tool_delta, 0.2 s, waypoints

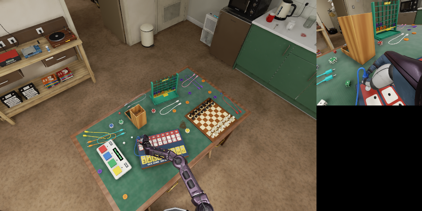R -155 1385 662, -67 68 31, 42 -1 91, 2, tips 13 29 105, 13 49 106, 6 37 57, -8 35 50, -18 34 46. Base. Camera 1472, 0 81 59, 100 0 0

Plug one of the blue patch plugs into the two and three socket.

R500500500500500500498t501508498i501493498m500500500r500500500l500500499 B500500500
